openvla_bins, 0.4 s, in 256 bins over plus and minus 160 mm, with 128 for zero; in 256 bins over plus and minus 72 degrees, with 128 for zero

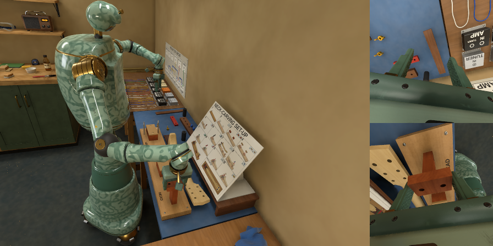R -45 262 854, -14 73 67, -95 9 -31, 71. L -203 -266 1543, -8 86 51, 19 -49 85, 68. Base. Camera 1656, 8 -86 -51

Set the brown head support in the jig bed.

128 134 132 128 128 128 142 128 128 128 128 128 128 158 128 128 128
